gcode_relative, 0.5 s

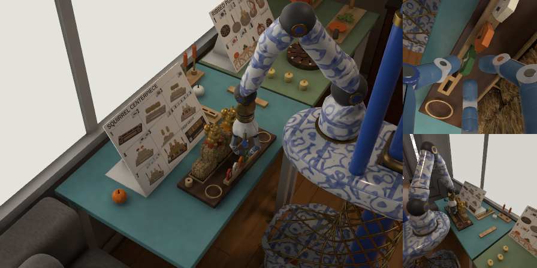R 321 170 85, -7 1 -100, 100 -4 -7, 24, tips 0 -20 146, 17 10 146, -17 10 147. Base. Camera -210 1245 1320, 40 -60 -70, -83 -55 -1

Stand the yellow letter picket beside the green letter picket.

G91 G1 X12.6 Y-11.7 Z91.1 A0.8 B-1.7 C-8.0 S25.3
